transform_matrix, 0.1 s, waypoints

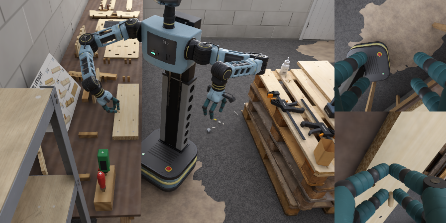R 396 -112 84, -40 32 -86, -86 19 47, 0, tips 19 -8 131, 19 5 131, -19 11 132, -19 -9 131. L 289 435 280, 0 0 -100, 99 -14 0, 54, tips 19 35 131, 19 -35 131, -19 -35 131, -19 35 131. Base. Camera 1245 798 1105, -64 -42 -65, -58 82 5
right matrix: -0.312 -0.862 -0.399 0.396 -0.928 0.186 0.324 -0.112 -0.205 0.471 -0.858 0.084; gripper: 0.000; thumb: 0.019 -0.008 0.131; index: 0.019 0.005 0.131; middle: -0.019 0.011 0.132; ring: -0.019 -0.009 0.131
left matrix: 0.140 0.990 0.002 0.289 0.990 -0.140 -0.002 0.435 -0.001 0.002 -1.000 0.280; gripper: 0.054; thumb: 0.019 0.035 0.131; index: 0.019 -0.035 0.131; middle: -0.019 -0.035 0.131; ring: -0.019 0.035 0.131
base: 0.000 0.000 0.000

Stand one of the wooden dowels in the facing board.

right matrix: -0.423 -0.799 -0.427 0.396 -0.893 0.286 0.348 -0.108 -0.156 0.529 -0.834 0.086; thumb: 0.019 -0.006 0.130; index: 0.019 0.002 0.129; middle: -0.019 0.004 0.129; ring: -0.019 -0.003 0.129
left matrix: 0.139 0.990 0.007 0.289 0.990 -0.139 0.007 0.436 0.008 0.006 -1.000 0.280; gripper: 0.055; thumb: 0.019 0.035 0.132; middle: -0.019 -0.036 0.132; ring: -0.019 0.036 0.131
base: -0.001 -0.001 0.000
